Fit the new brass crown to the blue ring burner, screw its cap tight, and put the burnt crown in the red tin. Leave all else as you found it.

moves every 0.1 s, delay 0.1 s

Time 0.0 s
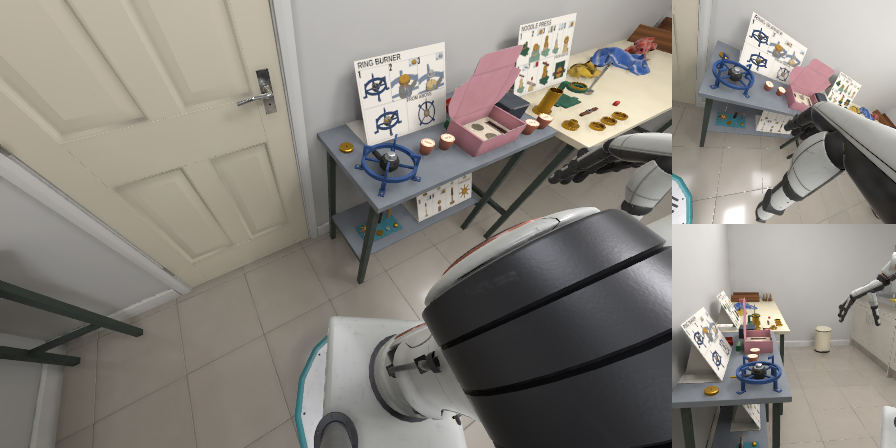C554 R614588324500600501505499600136t521485675i530648677m506649678r482650673l460647646e521529253

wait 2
Ri501500500m501500500r500485502l500497502
Ri503500500m502500500r501441491l502469509
Rm503500500r502416458l509424494
Ri503501500r503429424l511413454
Rr501467433l506445432
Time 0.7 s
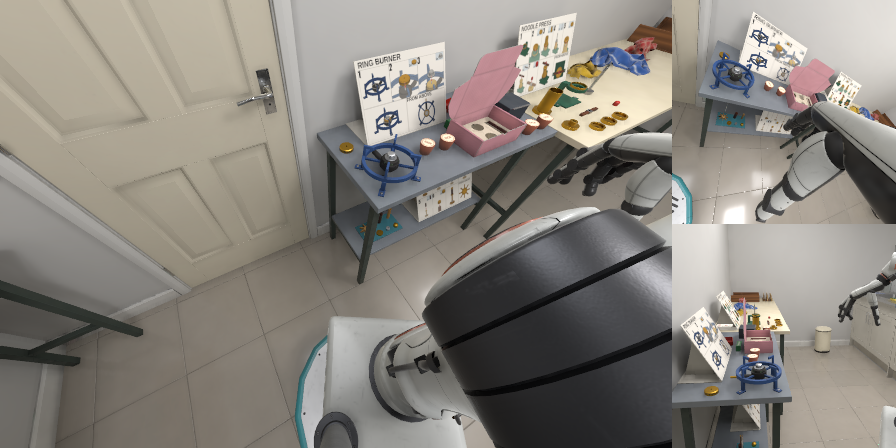C554 R614588324500600501505499600136t521485675i532648677m508649678r483590662l464610655e521529253

Rr501494465l502484451
Rr501500492l499502479
Rr501500497l501501495
R500498500l501501496
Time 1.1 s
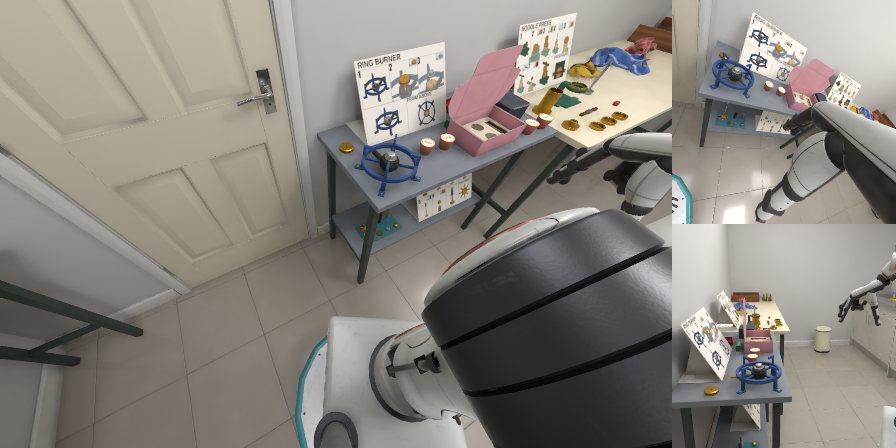C554 R614588324500600501505499600136t521484675i534648677m509649678r485557596l469554589e521529253

R500494500e500495500
R500489500i500501500e500488500
R500484500l500500499e500482500
R500480500e500480500
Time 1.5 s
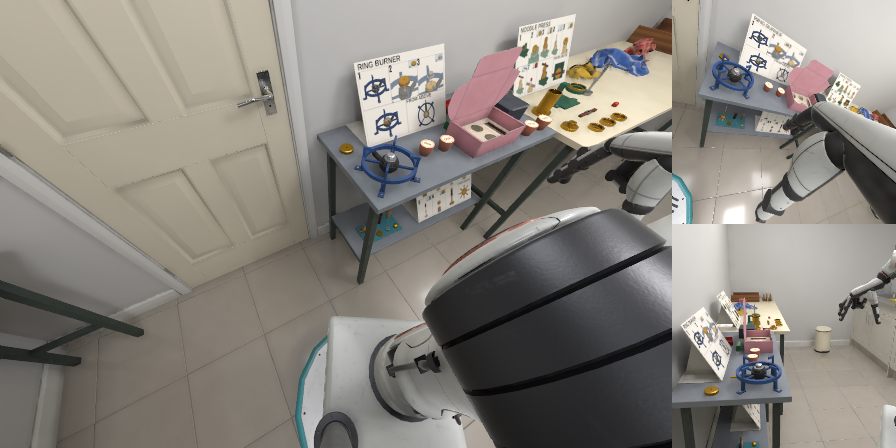C554 R614587324500600501504499600136t521484675i534648677m509649678r486557593l470555585e521529253

R500475500e500479500
R499473500e500479500
R499476500e500479500
R500478500e500479500
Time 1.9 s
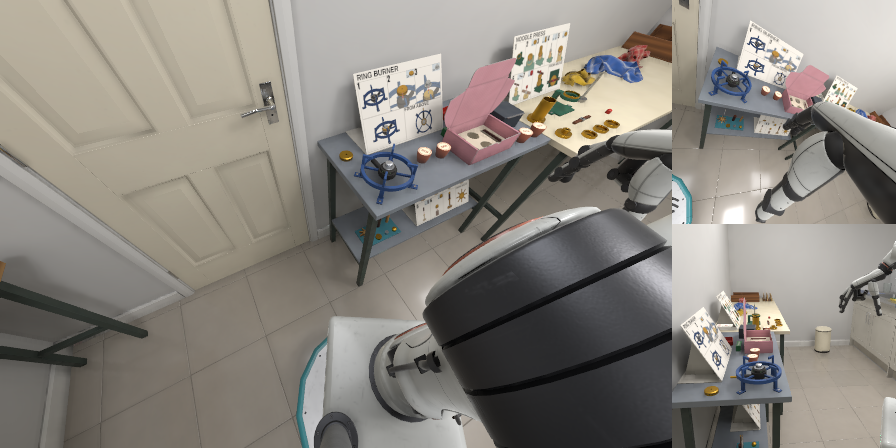C554 R614586324500600501504499600136t521484675i534649677m509649678r486557593l469555585e521529253

R500480500e500479500
R500479500e500479500
R500478500e500479500
R500479500e500479500
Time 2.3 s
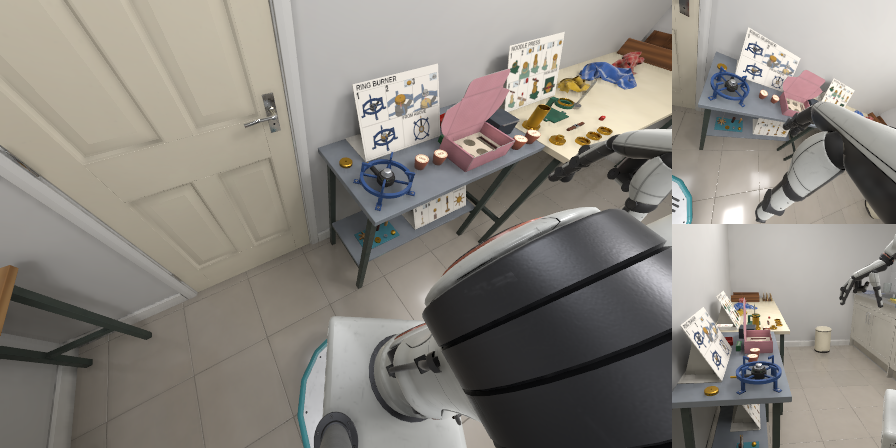C554 R614586324500600501504499600136t521484675i534649677m509649678r486557593l469555585e521529253

R500480500e500479500
R500479500e500479500
R500478500e500479500
R500479500e500479500
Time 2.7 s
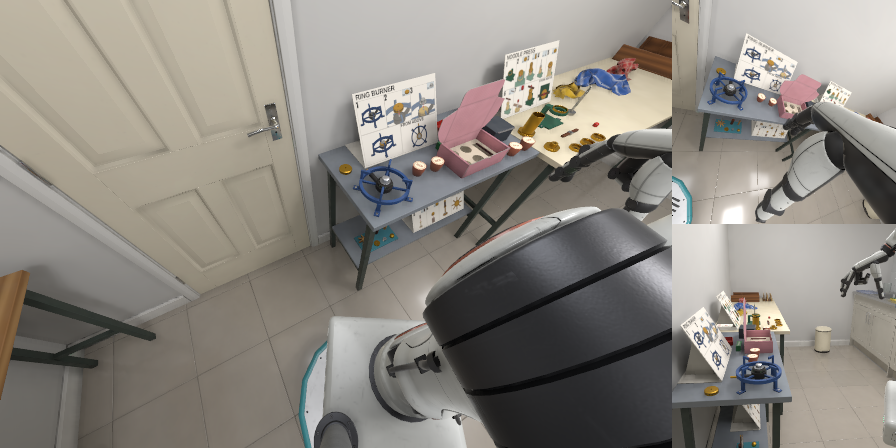C554 R614586324500600501504499600136t521484675i534649677m509649678r486557593l469555585e522529253

R499479500e500479500
R499480500e500479500
R500479500e500479500
R500479500e500479500
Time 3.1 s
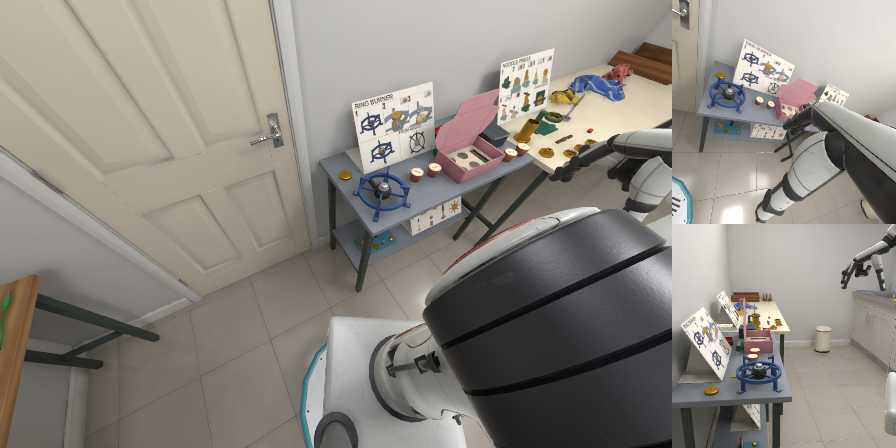C554 R614586324500600501504499600136t521484675i534649677m509649678r486557593l469555585e521529253

R500479500e500479500
R500480500e500479500
R500483500e500479500
R500488500e500482500
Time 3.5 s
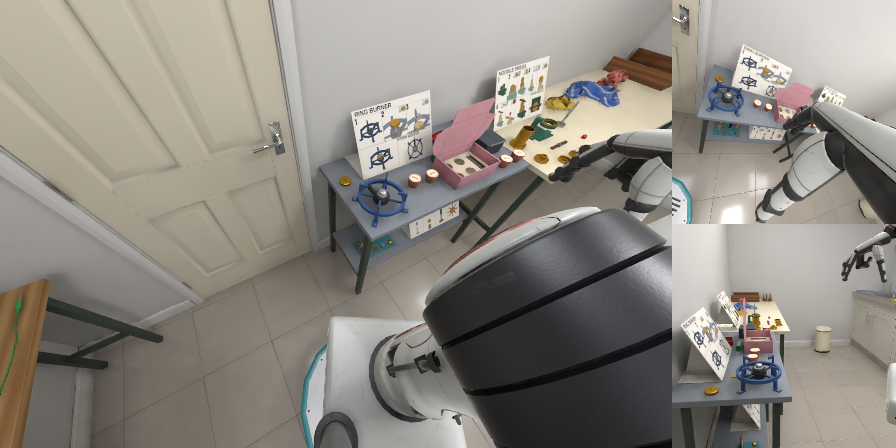C554 R614586324500600501504499600136t521484675i534649677m509649678r486557593l469555585e521529253

R499493500e500490500
R499498500
hold
hold
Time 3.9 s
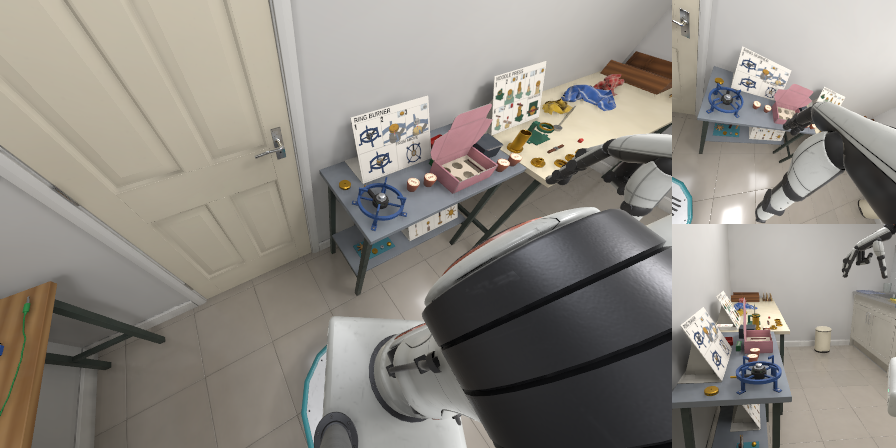C554 R614588324500600501504499600136t521484675i534649677m509649678r486557593l469555585e521529253

hold
hold
B501498501
B503493505
B507485510
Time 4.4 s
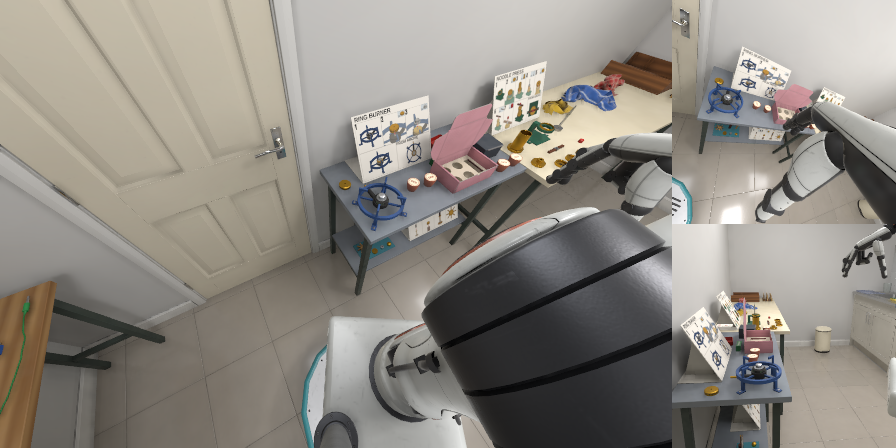C554 R614588324500600501504499600136t521484675i534649677m509649678r486557593l469555585e521529253

B510477516
B514469521
B517462526
B521456531
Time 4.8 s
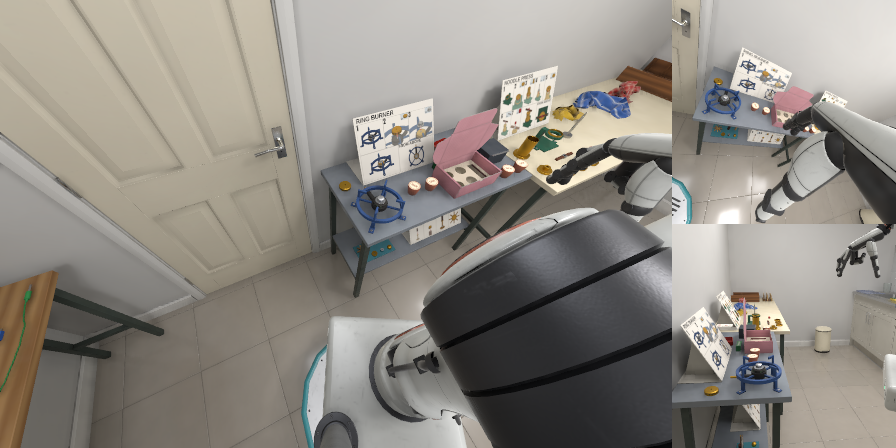C554 R614588324500600501505499600136t521484675i534649677m509649678r486557593l469555585e520529253

B523451535
B525446538
B527442541
R501500501 B530438543
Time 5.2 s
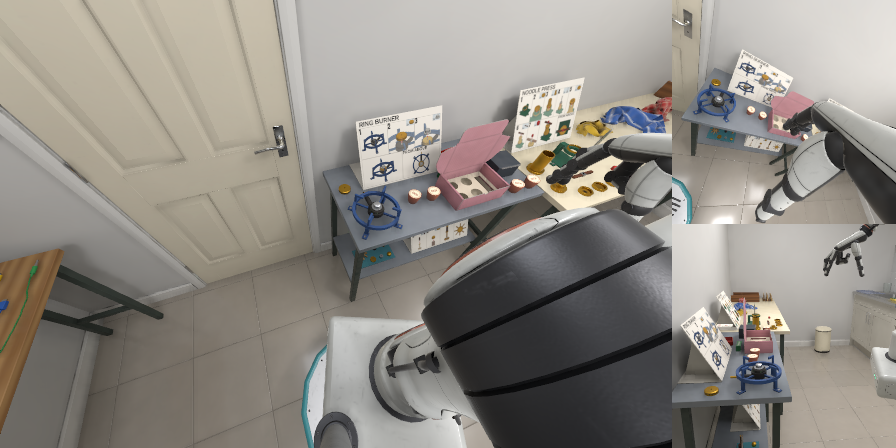C554 R614587324500600501504499600136t521484675i534649677m509649678r486557593l469555585e519529253

B530438543
B531436545
B531436545
B529439543
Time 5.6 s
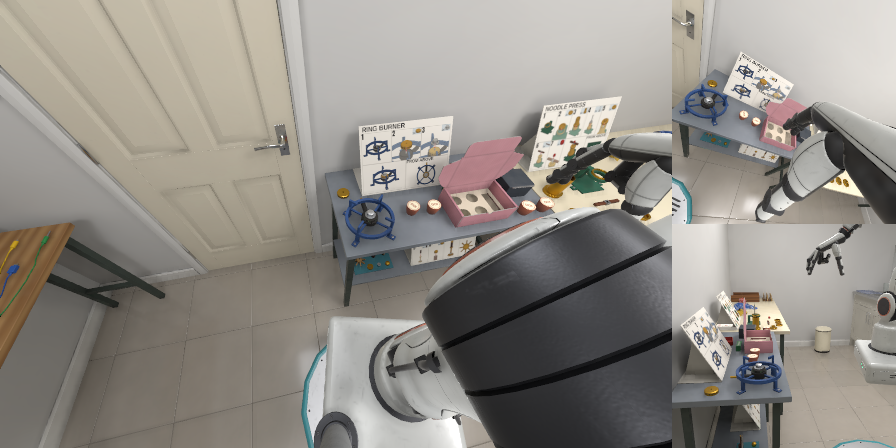C554 R614588324500600501504499600136t521484675i534649677m509649678r486557593l469555585e518529252

B528440543
B527444540
B526447537
B522453533
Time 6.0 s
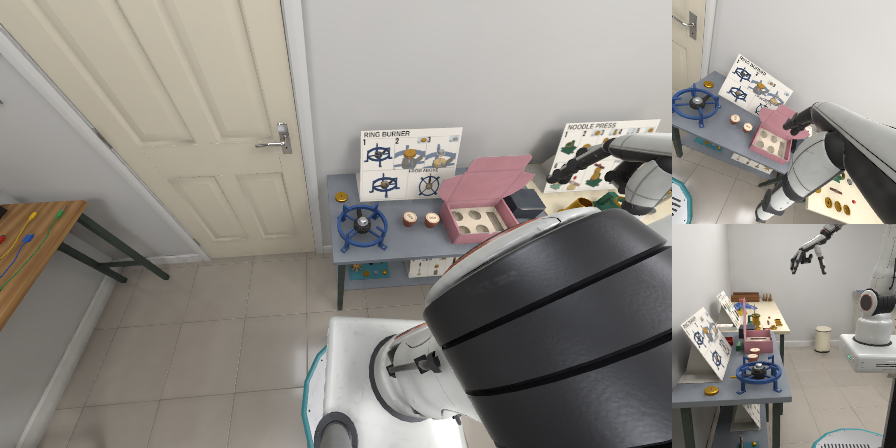C554 R614588324500600501504499600136t521484675i534649677m509649678r486557593l469555585e518529252

B519458529
B516464525
B513472520
B510479515
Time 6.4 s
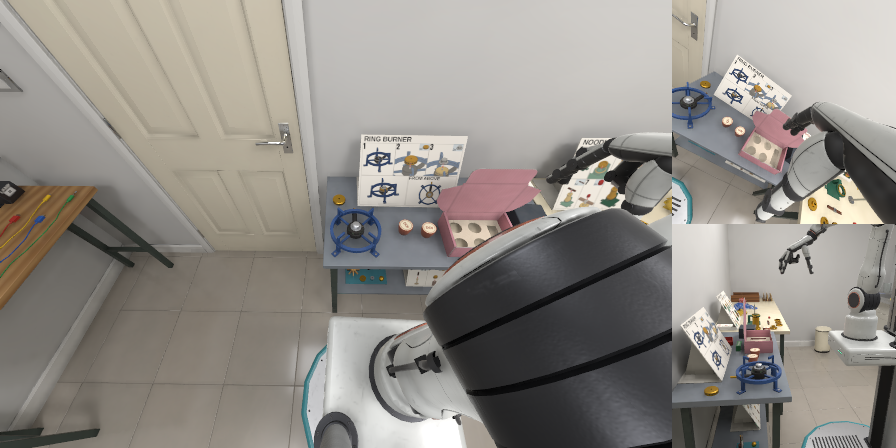C554 R614588324500600501504499600136t521484675i534649677m509649678r486557593l469555585e519529253

B506487509
hold
hold
hold
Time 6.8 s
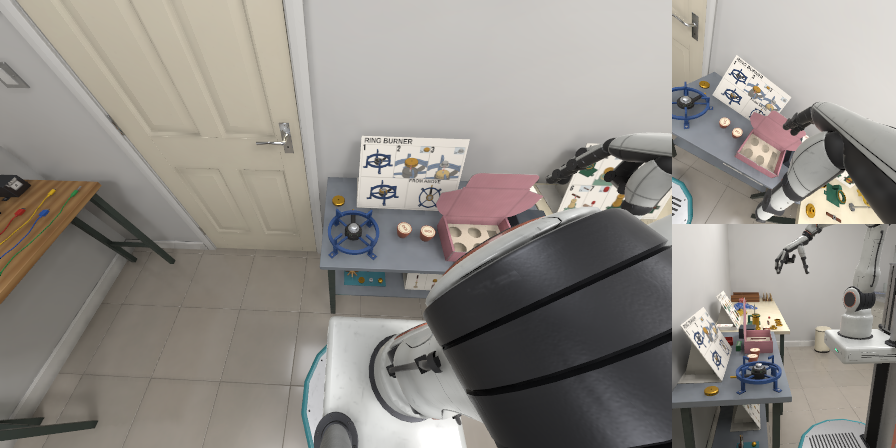C554 R614588324500600501504499600136t521484675i534649677m509649678r486557593l469555585e521529253

hold
hold
R499501508500503500500t500505501i500492501m500494500
R498502517500506500500t500511501i500486501m500489500
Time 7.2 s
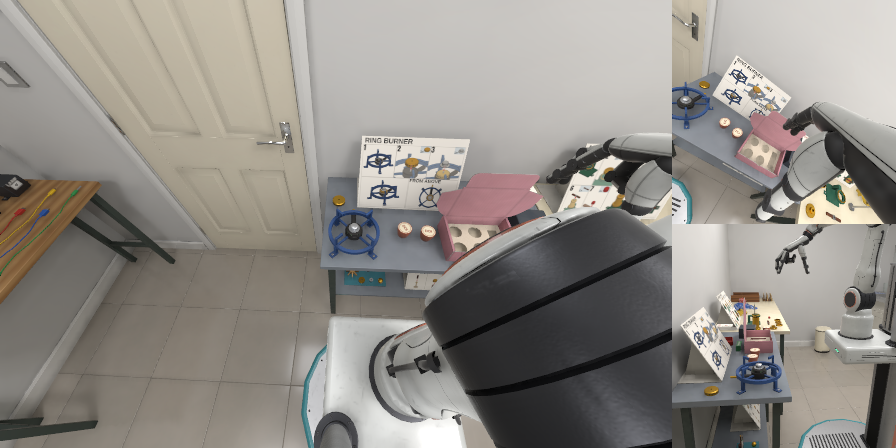C554 R614588324500600501505499600136t521484675i534648677m509649678r486557593l469555585e521529253

R497503525500508500500t500512501i500486500m500488500
R496504530500511499500t500513500i500489500m500488500
R493506535501513499500t500512500i500488500m500488500
R491507537502514499500t500513500i500487500m500488500
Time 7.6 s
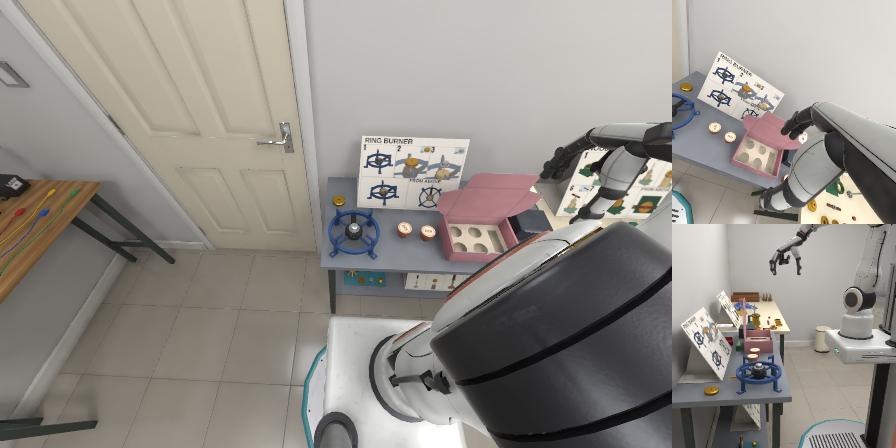C554 R612590336499600500519500598111t522500677i534631678m509634678r486557593l469555585e522529251

R490508535502515498500t500513500i500488500m500488500
R489508533502515498500t500512500i500488500m500488500
R488508528502514498500t500511500i500488500m500488500
R487509525502513499500t500510500i500488500m500488500
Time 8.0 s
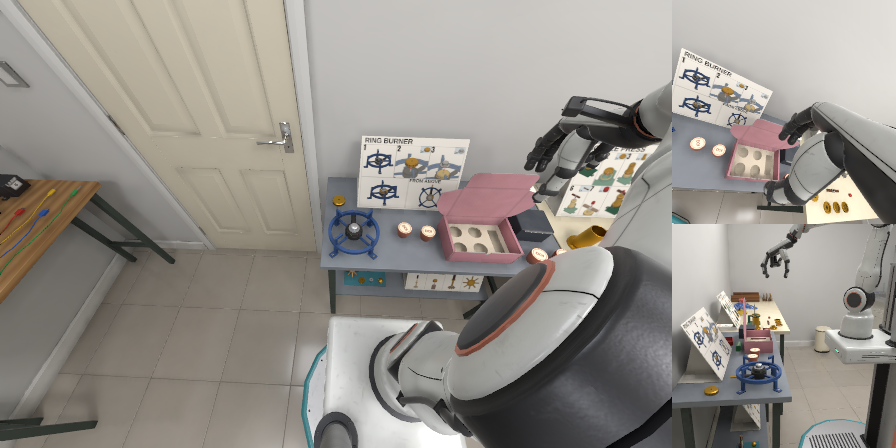C554 R608593350500600500540500592080t522515677i534615678m509618678r486557593l469555585e523529248

R485509522502513499500t500510500i500488500m500488500
R485509519501512498500t500509500i500488500m500488500
R484510517501512498500t500509500i500489500m500488500
R484510515501512499500t500509500i500495500m500489500
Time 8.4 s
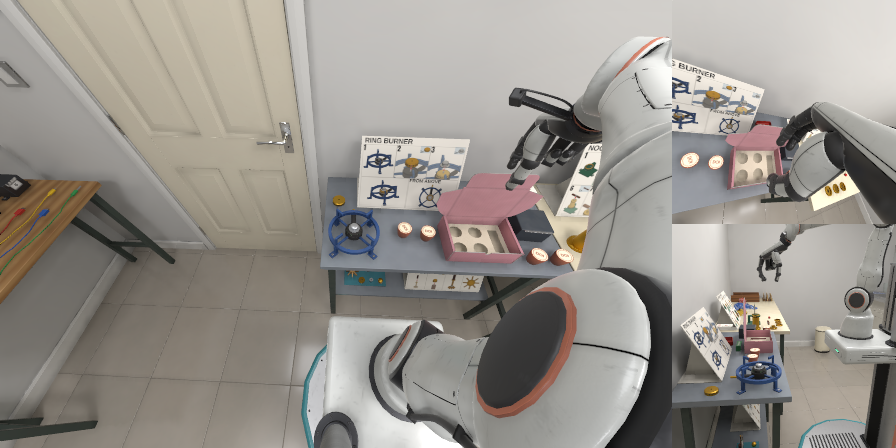C554 R602598359501600501557499582053t522527677i534599678m509603678r486557593l469555585e525530246

R482510512501512499500t500510500i500496500m500495500
R481511511501513499500t500501500
R480512510501514499500t501512497i499492498m500493497r500501498l501501497
R478514509501515500500t500503500i500499500m500498500r500500501l501500500
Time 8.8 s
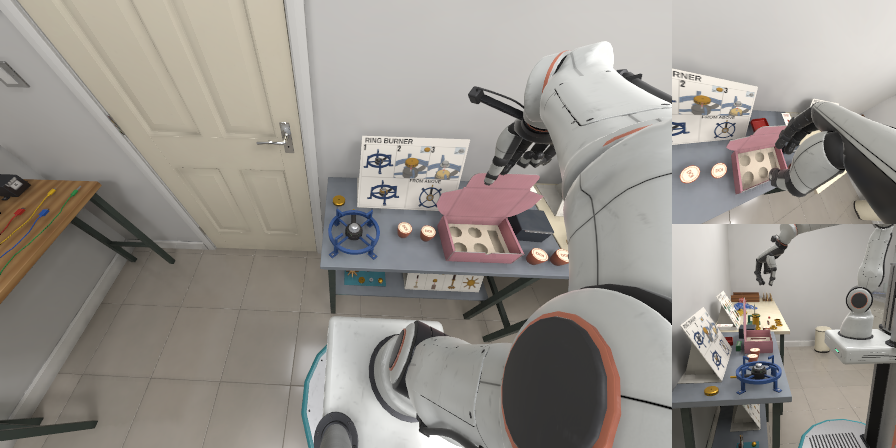C554 R594603364502600501572497569038t522535677i534594678m509596678r486557593l469555585e528530244

R476515508501516500500t500508499i499497499m500497499r500500499l501500499
R472517508501518500500t501515496i499494498m500494498r500501497l500500497
R470520508500522500500t500499500i500502500m500501500r500500501l500500501
R467523507500526500500t499494502m500503502
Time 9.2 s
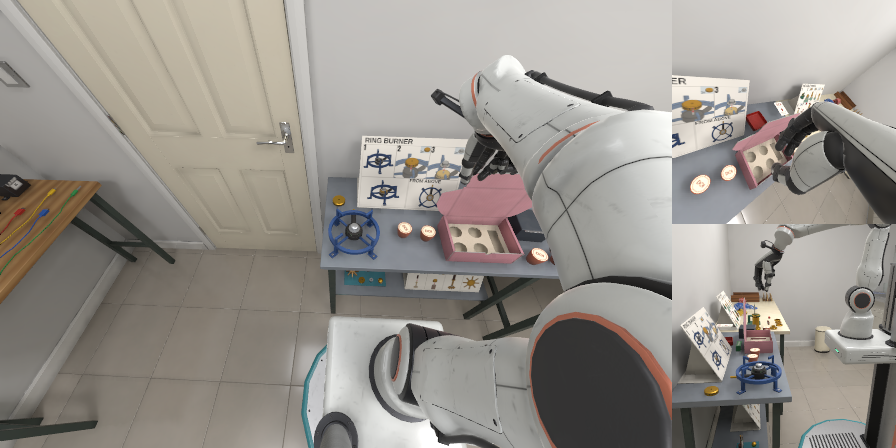C554 R583610368503600502588496548017t522549674i533587676m509589676r486557591l470556582e532529246

R462528508500531500500r500500503l500500502
R460532507500535500500m500502501l500500501
R461534506499536500500i500501501
R462535504499538501500l501500500
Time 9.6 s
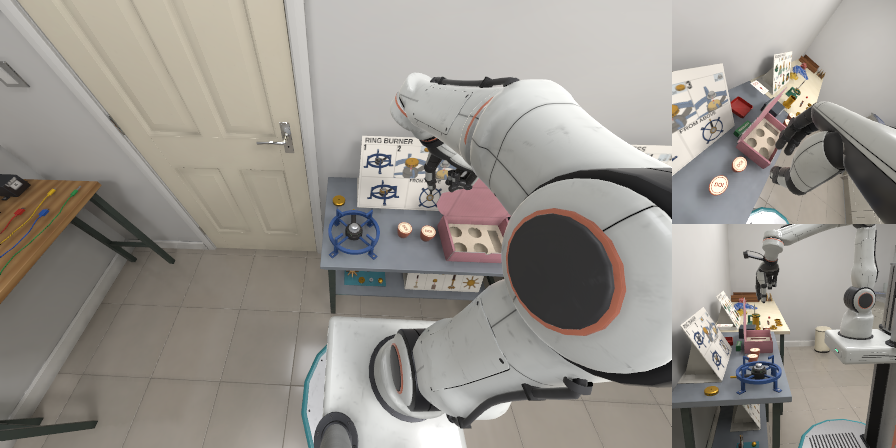C554 R567622370505600502600495502033t521539677i533593677m509593678r486557594l469556585e536528262

R463536502499538502500
R465536500499538502500
R465535500499538502500
R465533502499538503500
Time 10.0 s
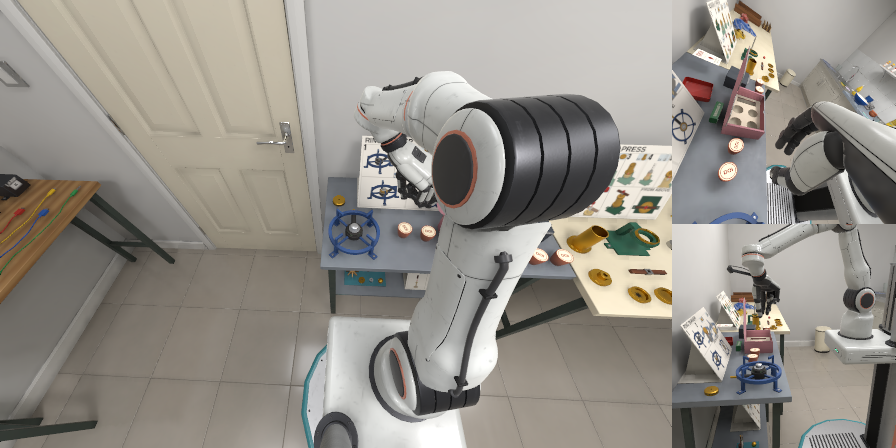C554 R552637371506600499585494448033t521539677i533594678m509594678r486557594l470556585e531533288

R464532504500538503500
R464531506500538503500
R464530508500538503500
R465528509501537503500
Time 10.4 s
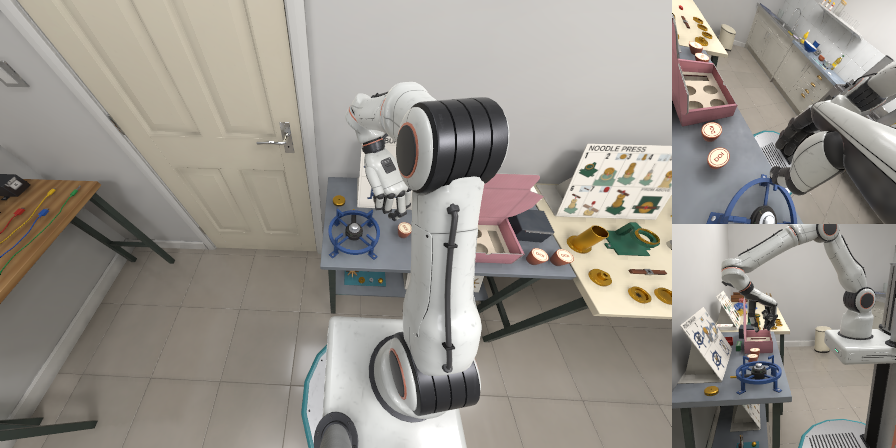C554 R536650373504600496543494410033t521539677i533594678m509594678r486557594l470556585e528544309

R465526509501537503500
R465525509501536503500
R470522510502531503500
R474519509502527503500
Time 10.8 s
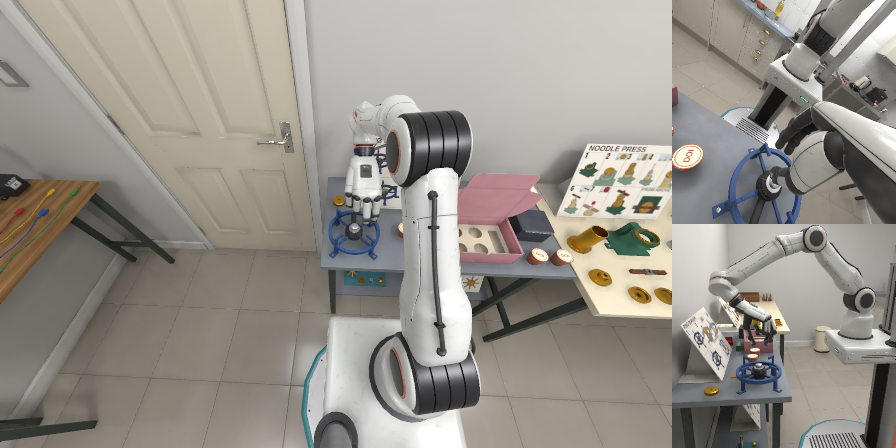C554 R520662377503600494491494401033t521539677i533594678m509594678r486557594l470556585e528555321

R480516507502522503500
R486515505502516503500
R493513502502509504500
R498509500
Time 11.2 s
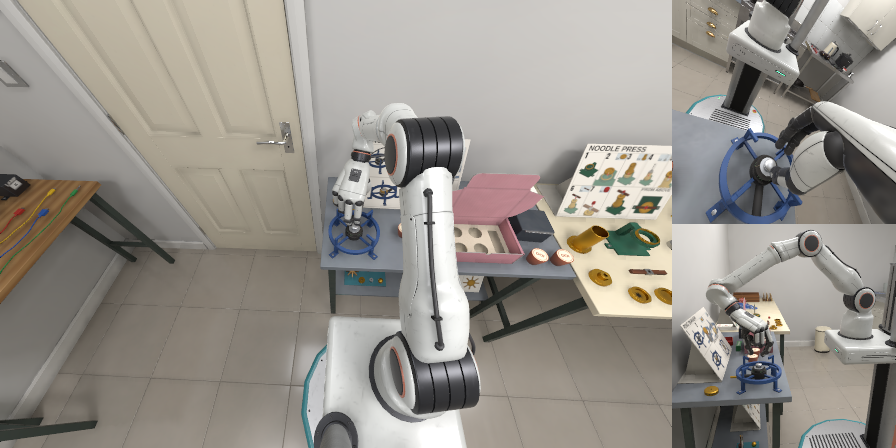C554 R512670380501600494463495407033t521539677i533594678m509594678r486557594l470556585e529559325

R501505500
R501502500
hold
hold
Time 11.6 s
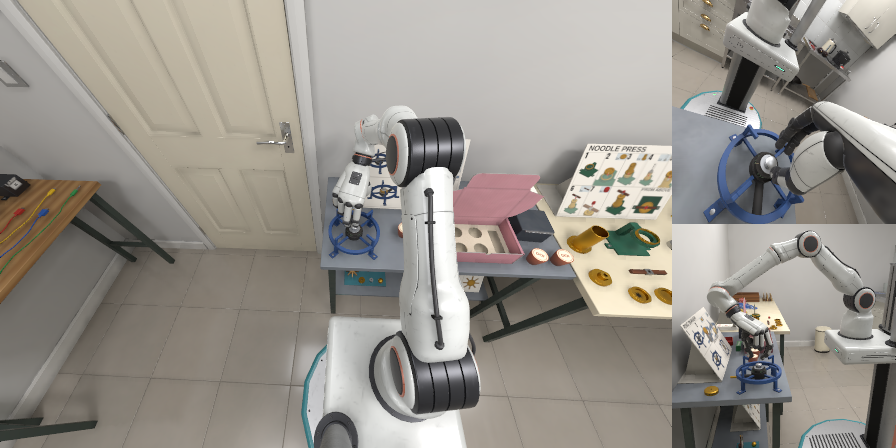C554 R512672380498600495462495408033t521539677i533594678m509594678r486557594l470556585e529560326

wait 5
R501499499
hold
hold
R501506497
R502513496
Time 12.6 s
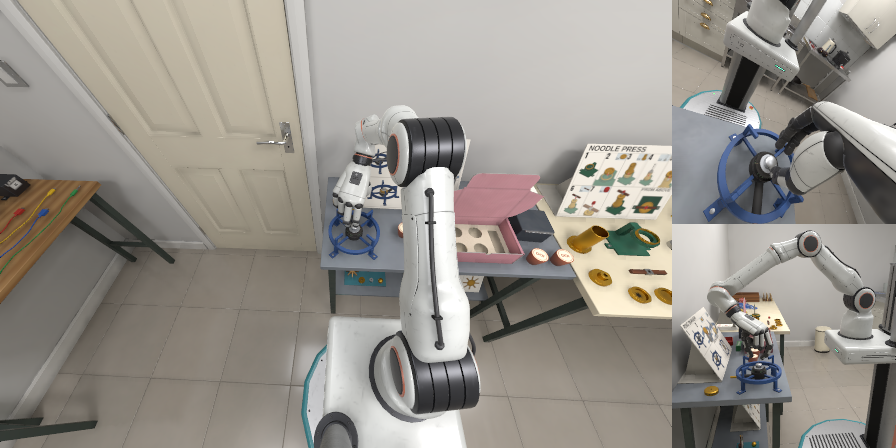C554 R512672380498600496462495408033t521539677i533594678m509594678r486557594l470556585e530560326

R502517496
R501516497t500504500i500496500m500497500
R501513497t500506500i500494500m500495500
R501510498t500506500i500494500m500495500
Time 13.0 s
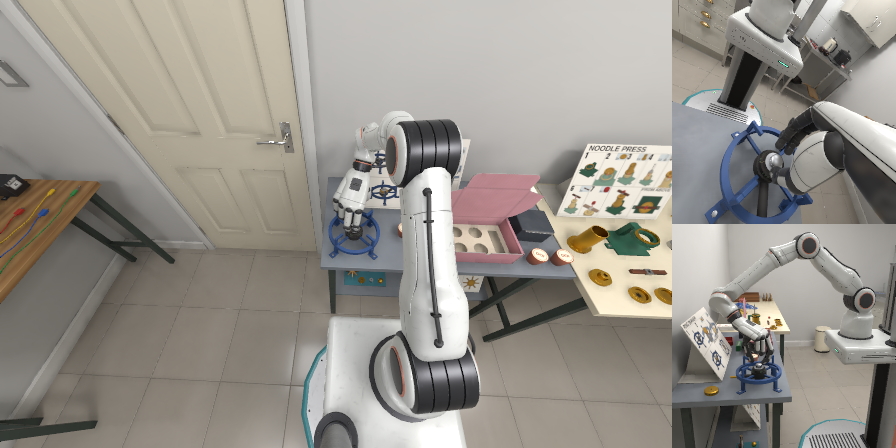C554 R512679379498600495462495408032t521540677i533593678m509593678r486557594l470556585e530562327

R501506499t500505500i500494500m500495500
R500503499t500505500i500494500m500495500
Rt500500499i500494500m500499500
Rt500506498i500497499m500497499r500500499
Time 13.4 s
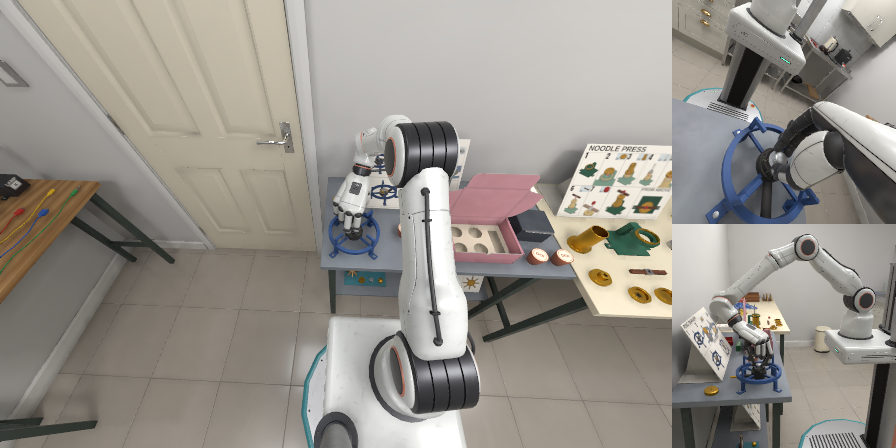C554 R512682379498600495462495408020t521545677i534586679m509588679r486557594l470556585e529563328

Rt501517495i499493497m500493497r500500496l500500497
Rt502526492i498490495m500489495l501500496
Rt502520494i498492497m500491496r500500496
Rt502520494i498491497r500500496l501501496
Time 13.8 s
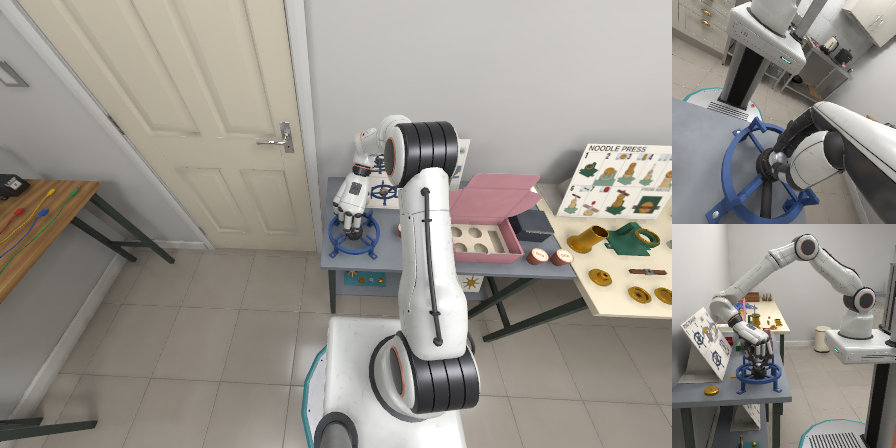C554 R512682379498600496462495408017t522547676i534584678m509587678r486557591l470556582e529563328

Rr500500496
Rr500501496l501501497
R501499499500498500500r500501496l500501497
R501499499500490499500
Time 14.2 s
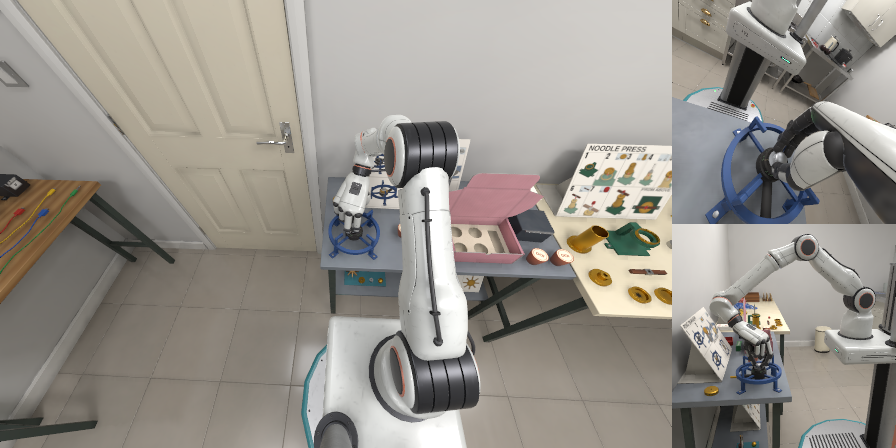C554 R512682379498600496462495408017t522547677i534584678m509587678r486557586l470557578e529563328

R501499499500480499500m499490496r499501496l500501497
R501499499500466500500
R500499500500453500500t502522493i498490497m499489496r499501497l500501497
R499499500500448499500t502525492i498489497m500488495r500502498l500501498
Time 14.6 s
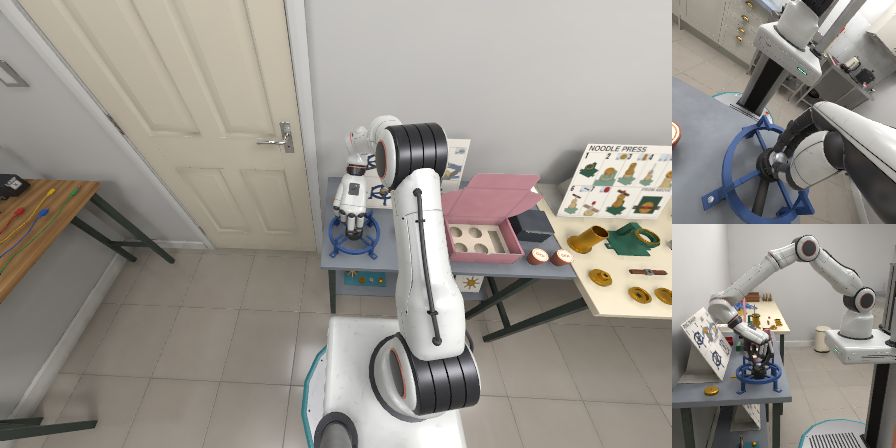C554 R512682379499600496491496400017t522547677i534583678m508586678r486558582l470558574e525564329

R500498499500448498500t502527490i498487495m500487494
R500498499500448498500r500502499
R500498499500447498500
R501498498500448498500t502528490i497489496
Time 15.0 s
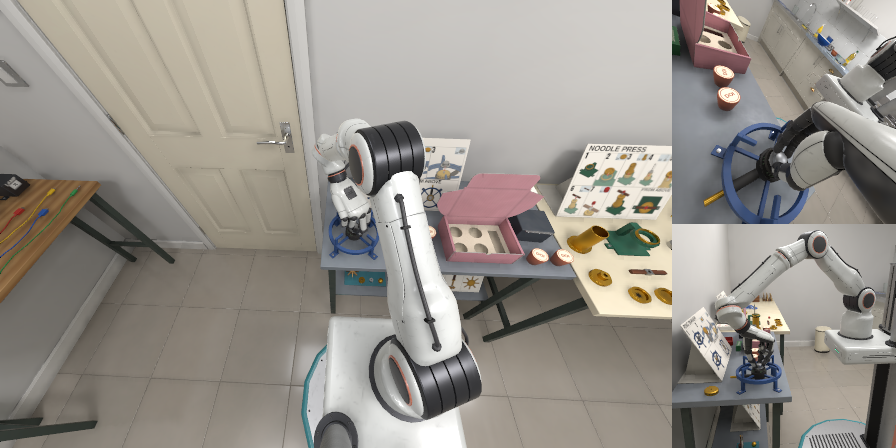C554 R512682379502600497565497424016t522547676i534582677m508586678r486560580l469559573e514560323

R501498498500447499500
R501498498500447499500
R502498498500447499500
R503498498501447499500
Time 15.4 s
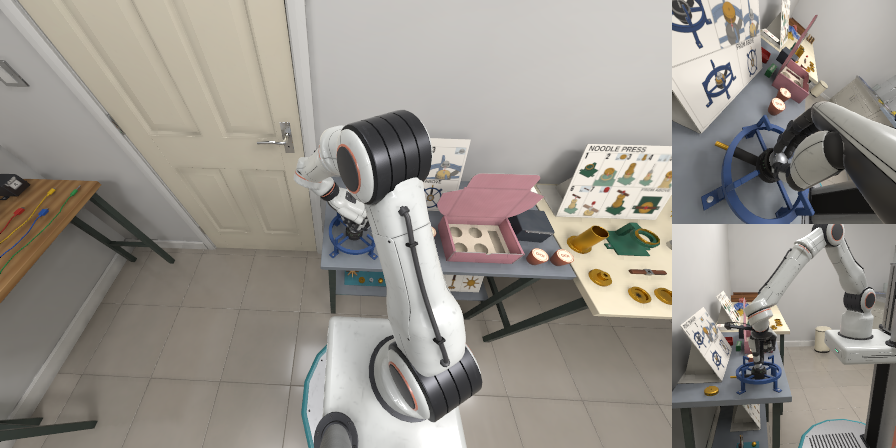C554 R512682379503600499600497494016t522547677i534582677m508586677r486561580l469559572e511549309

R503498499501449499500
R503498499501449499500
R503498499501452500500
R503498498501463501500
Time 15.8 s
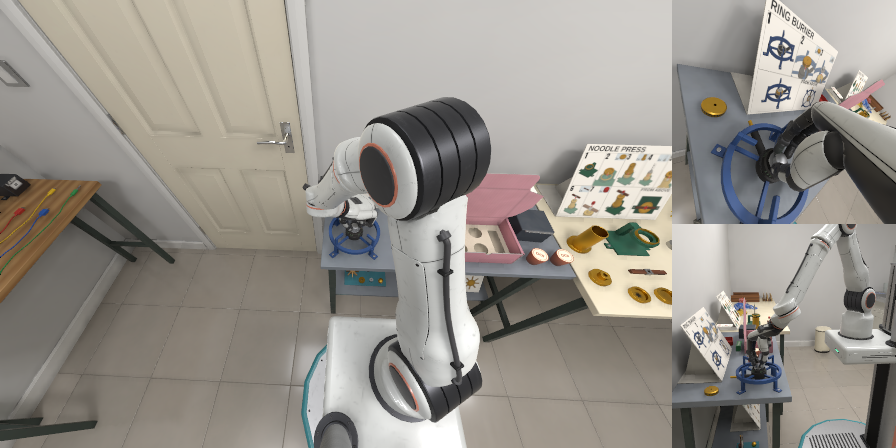C554 R512682379504600502574496567016t522546677i533582677m508585677r486561580l469559572e518538295

R504498499501476501500
R503499499501488500500
hold
hold
